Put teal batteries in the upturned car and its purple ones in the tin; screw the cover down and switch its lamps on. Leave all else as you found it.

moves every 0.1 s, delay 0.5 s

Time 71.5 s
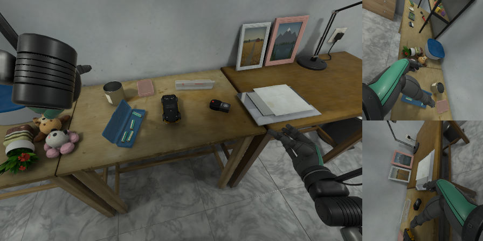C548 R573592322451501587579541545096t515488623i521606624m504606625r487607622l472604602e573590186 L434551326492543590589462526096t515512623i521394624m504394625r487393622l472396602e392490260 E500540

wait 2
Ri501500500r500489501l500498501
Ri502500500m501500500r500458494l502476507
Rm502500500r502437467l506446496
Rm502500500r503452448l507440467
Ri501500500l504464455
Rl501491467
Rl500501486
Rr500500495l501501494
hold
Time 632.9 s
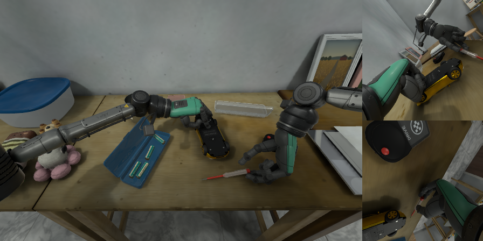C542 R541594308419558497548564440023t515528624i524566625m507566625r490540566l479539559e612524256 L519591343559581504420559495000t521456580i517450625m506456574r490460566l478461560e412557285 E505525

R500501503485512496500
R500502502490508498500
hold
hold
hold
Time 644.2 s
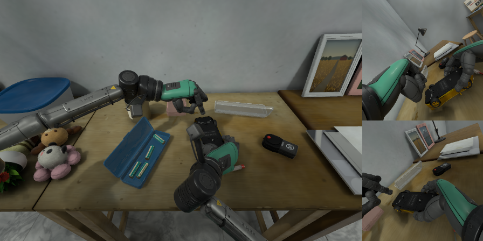C542 R521592329486553584599500517062t516510624i521586626m504587625r487591622l472585609e565600237 L514576344559581504419559495000t521456580i517452625m506456574r490460566l478461560e408550285 E505525

hold
R498500500500503501500
R497500499500506501500
R495500499500508500500
R496500500499508500500
R496500500499508500500
R496500500500507501500
R496500500500507500500
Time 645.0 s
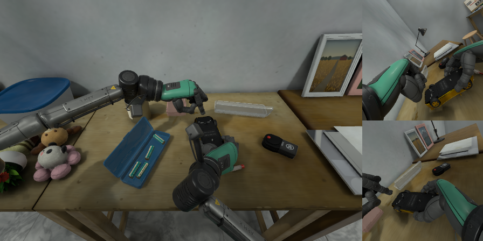C542 R521592329488553584599500515061t516509624i521584625m504585625r487589622l472582609e565600238 L514576344559581504419559495000t521456580i517452625m506456574r490460566l478461560e408550285 E505525

R496500500500507500500
R496500500500508500500r500496500l502500500
R496500500500507501500
R497500500500505501500
hold
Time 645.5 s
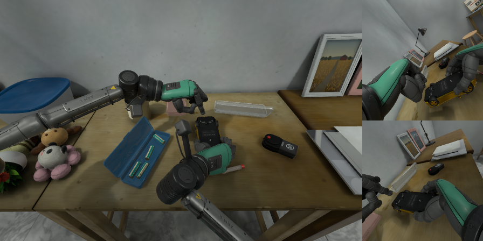C542 R520592329499553585600500501061t516509624i521584625m504585625r487589622l472582609e557600240 L514576344559581504419559495000t521456580i517452625m506456574r490460566l478461560e408550285 E505525

R500500499500500500500
hold
hold
Lt500500502i500497501
Lt499502518i498483504
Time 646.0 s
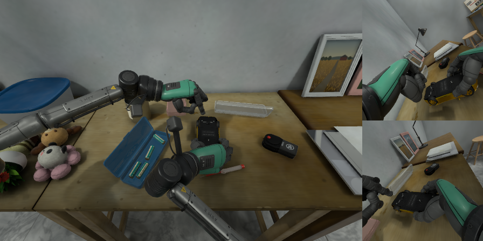C542 R518592329508553584600500490061t516509624i521584625m504585625r487589622l472582609e550599243 L514576344559581504419559495000t521456580i517452625m506456574r490460566l478461560e408550285 E505525

Lt497519538i498463503
Lt495542539i498457500l501500500
Lt496551522i500461495
Li500475495
hold
Lt499507499
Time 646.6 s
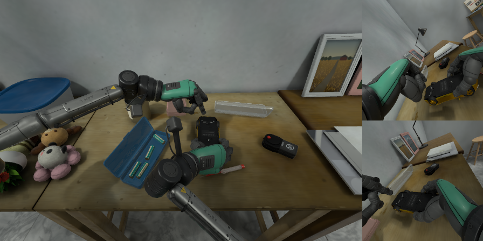C542 R518592329508553584600500491061t516508624i521584625m504585625r487589622l472582609e550599243 L514576344559581504419559495000t521456586i517446626m506456574r490460566l478461560e408550285 E505525

Li500497499
hold
Lt500499500i500501500
L504501497498503506500t500494501i500507501
L509504493495507514500t500489501i500512501
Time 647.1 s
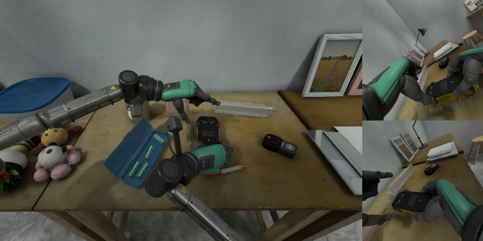C542 R518592329508553584600500491061t516508624i521584625m504585625r487589622l472582609e550599243 L514576344559581504419559495067t516509624i515397625m506456574r490460566l478461560e408550285 E505525

Rt499523498l500500499 L513505490493510520500t500486500i500514496
L513506489493510522500t500487495i500513490
L511507489494510522500t500488488i501513483
L510509489494510522500t501489484i501511487
L509512488495508520500t501490488i501509494
L508514488497507517500t500494494i500503499
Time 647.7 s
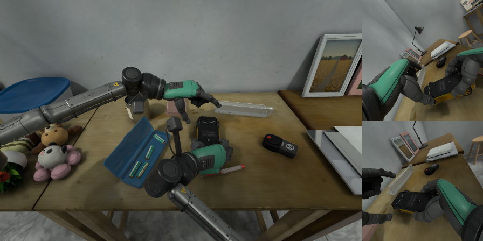C542 R518592329508553584600500491061t516508624i521584625m504585625r487589622l472582609e550599243 L516577343552585499415552497061t515506624i515403625m506456574r490460566l478461560e411547287 E505525

L505516488499506514500t500497498i500503500
L503516488500505512500t500497499i500501500
L502512491501504509500i500503499
Lt500497500i500501500
Li500502499
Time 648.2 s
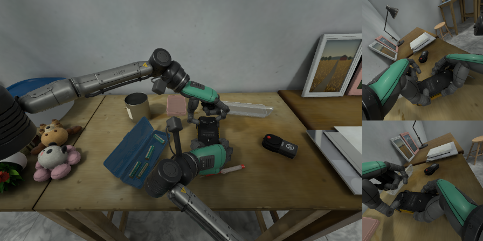C542 R518592329508553584600500491061t515508624i521584625m504585625r487589622l472582608e550599243 L519583337516597483402518509029t516485609i516425608m506456574r490460566l478461560e427536294 E505525

Lt501500500i500499500
Lt501500500
hold
L500500499
hold
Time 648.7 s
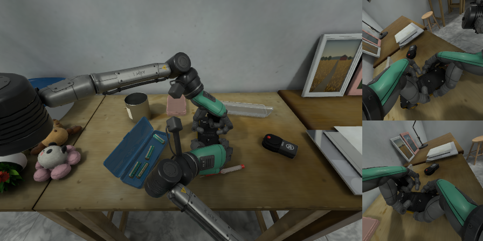C542 R518592329508553584600500491061t515508624i521584625m504585625r487589622l472582608e550599243 L520589332497598483401500517022t516480606i517429607m506456574r490460566l478461560e434534295 E505525

hold
Rm501490499r501496500l502500501
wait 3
L498504500500499500500
L496509499500498500500
L496511499
L498508500
L500505500
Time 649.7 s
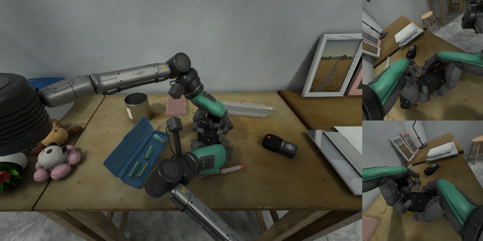C542 R518592329508553584600500491061t515508624i521584625m504585625r488589622l472583609e550599243 L520589332497598483401500517022t517479607i517428607m506456574r490460566l478461560e433534295 E505525

L500504500
hold
L500501500
hold
hold
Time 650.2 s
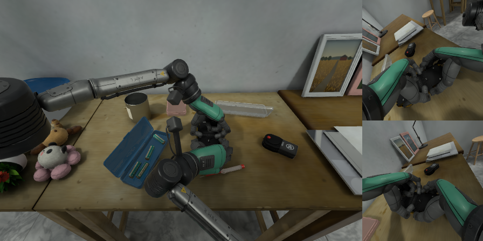C542 R518592329508553584600500491061t515508624i521584625m504585626r488589622l472583609e550599243 L519593332497598483401500515022t517479607i517428607m506456574r490460566l478461560e432535295 E505525

L500501500
hold
hold
Li500500501
hold
hold
L500501500
L500502500
Li499499500
Lt499500500
hold
hold
Rt501524497i501489499m499491498 L500502500
L500503500
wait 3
L500504499
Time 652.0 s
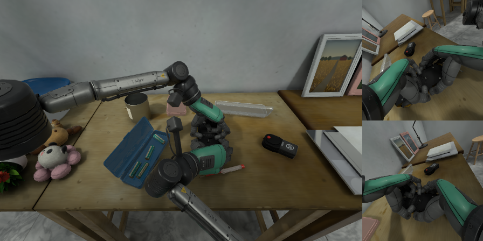C542 R518592329508553584600500491061t515508624i521584625m504585626r488589622l472583609e550599243 L519594332497598483401500515022t517479606i517427608m506456574r490460566l478461560e432536295 E505525

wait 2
L500503500t499497500i500502500
Lt500495500i500505500
hold
Li500505500
Li500505500
Lt500498501
Lt501498501i501505500
Lt501497500i501505500
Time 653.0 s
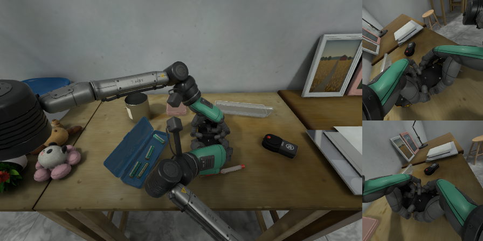C542 R518593329508553584600500491061t516509624i521584625m504585625r488589622l472583609e550599243 L519594332497598483401500515019t517477606i517429607m506456574r490460566l478461560e432536295 E505525

Lt500496500i501506500
Li501506500
Lt500497500i501506499
Lt500499500i500501499
L499503499t500500499i501503498r500500499
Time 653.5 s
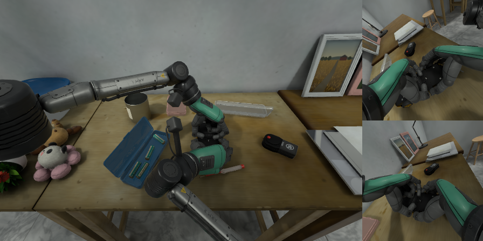C542 R518592329508553584600500491061t516509624i521584625m504585625r488589622l472583609e550599243 L519594332498598483401500515013t517473606i517434608m506457574r490460566l478461560e432536295 E505525

Lt500497498i501506497m500500497r500500497l501500497
Li501507497
Lt500493497i501510496m500500497r500500497
Lt501490496i503513494m500500497r500500497l501500497
Lm500500497r500500497
Lt501488495i503514493m500500497r500500497l500500498
Lm501500497r500499497l500500498
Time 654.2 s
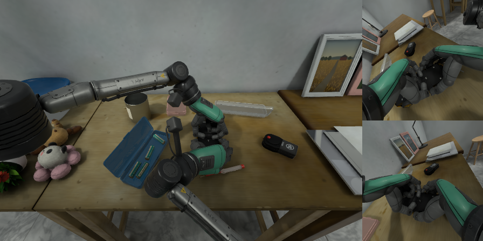C542 R518592329508553584600500491061t516508624i521584625m504585625r488589622l472583609e550599242 L519594332498598483401500515009t518471606i518436608m506457572r490460564l479461558e432536295 E505525

Lm501500497l500499498
hold
Lm500499497r499499498l500499499
hold
Ri500490500m500491499r500496500l500500499
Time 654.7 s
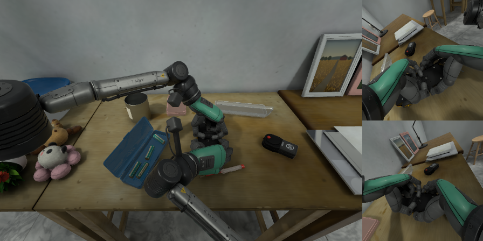C542 R518592329508553584600500490061t516508624i521584625m504585625r488589622l472583609e550599242 L519594332498598483401500515009t518470606i519436608m506456567r490460560l479461554e432536295 E505525

Lm500499499r500499499l500499499
hold
hold
L499501498
L499500498
hold
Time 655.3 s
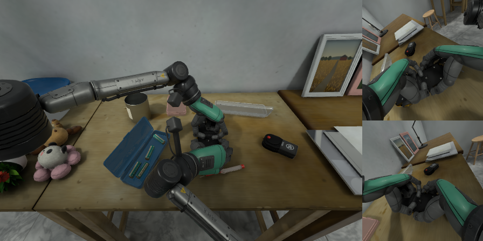C542 R518592329508553584600500490061t516508624i521584625m504585625r487589622l472583609e550599243 L519594332498598483401500515009t518470606i519436608m507455563r490459557l478459552e432536295 E505525

hold
R501500501499500500500e502498504 L500499499
R501500501498500500500 L500497499
hold
Rt500524498l501499501 Lt500494498i500507498r500499500
hold
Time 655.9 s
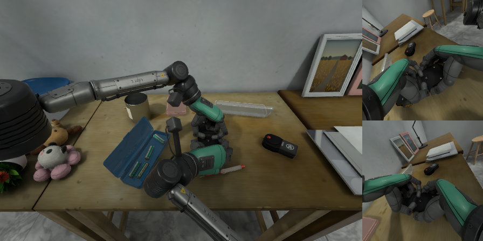C542 R518592329508553584600500490061t516508624i521584625m504585625r487589622l472583609e550599242 L519594332497598483401500515009t518470607i519436609m507455562r490458556l478459551e432536295 E505525

Lt499504504i499499505m499502512r500502510l501502508
Lt499501503i499500504
Lt500498502i500501502
R500500500t500516499i500493500m500494500r500498500 L500499500t500503500i499493500
Rt500504500i500498500m500499500r500499500 L500496501t500510500i498487500l500500501
